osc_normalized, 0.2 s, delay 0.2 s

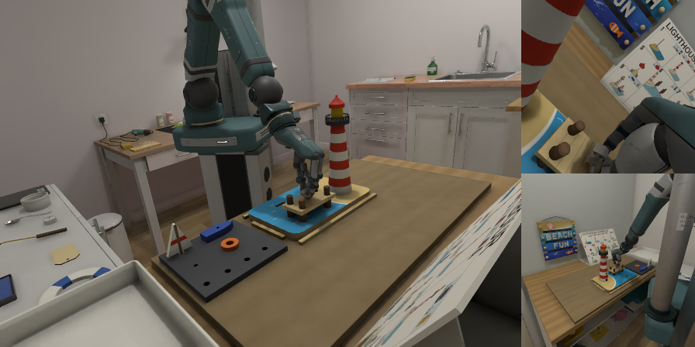R 365 426 956, 9 -4 -100, 49 87 1, 1, tips 15 35 125, 16 58 126, 7 45 66. Base. Camera 1003 603 1239, -86 -39 -34, -37 92 -12

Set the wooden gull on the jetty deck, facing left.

[0.000, 0.000, 0.000, 0.000, 0.000, 0.000, 1.00, 0.000, 0.000, 0.000, 0.000, 0.000, 0.000, 0.000, 0.000, 0.000, 0.000, 0.000, 0.000]
